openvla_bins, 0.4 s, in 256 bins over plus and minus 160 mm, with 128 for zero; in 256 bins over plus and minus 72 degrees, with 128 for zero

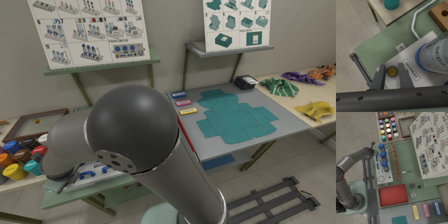R -403 272 514, -43 58 69, 23 -67 71, 26. Base. Camera 603, 0 -73 -69

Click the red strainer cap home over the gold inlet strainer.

131 119 118 128 128 128 60 128 128 128
